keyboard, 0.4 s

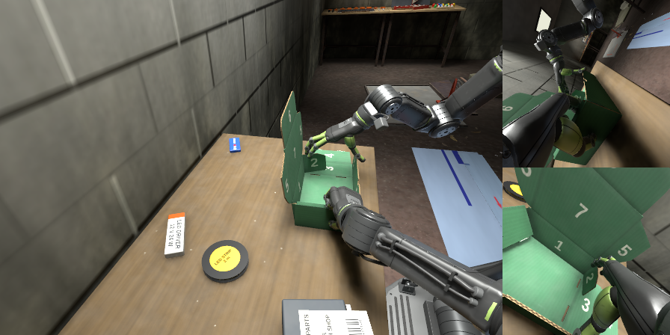R 228 489 735, -5 100 -1, -97 -5 22, 96, tips 15 -34 108, 21 123 113, 4 132 108, -13 120 113, -28 116 94. L 177 512 515, -27 84 47, -40 34 -85, 29, tips 15 -27 123, 23 -73 125, 7 -70 124, -10 -42 62, -22 -39 56. Base. Camera 1356, -4 56 83, 100 6 0

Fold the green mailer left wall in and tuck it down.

L> a1 r1 i3 e1 l1 x18 thumb 1 -5 -1 index 0 4 0 middle -1 3 -1 ring 0 0 -1
